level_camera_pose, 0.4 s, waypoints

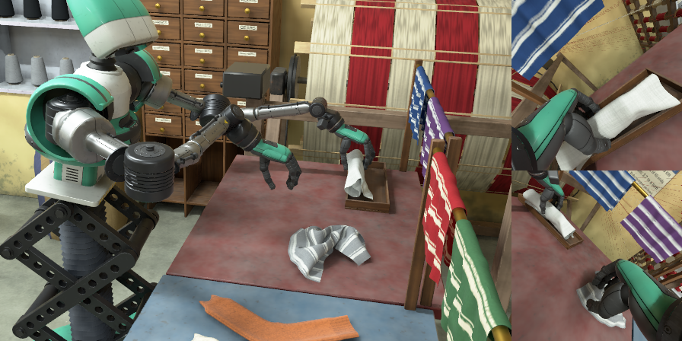R 83 577 1300, 18 98 1, 98 -18 8, 28, tips 15 25 125, 21 68 125, 4 68 125, -13 69 122, -27 71 109. L 344 640 1599, 20 98 -4, -96 20 21, 43, tips 15 -7 124, 22 -65 127, 4 -64 125, -13 -60 122, -28 -90 109. Base. Camera 1513, 1 39 92, 100 -3 0
R521644575518598501598482508028t500500500i500500500m500500500r500500500l500500500 L586660650520598496404520521043t500500500i500500500m500500500r500500500l500500500 B500500500

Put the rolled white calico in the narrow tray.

Rl500501500 L592661649522597496405522520028t500485499i499512497m500502500r500501500
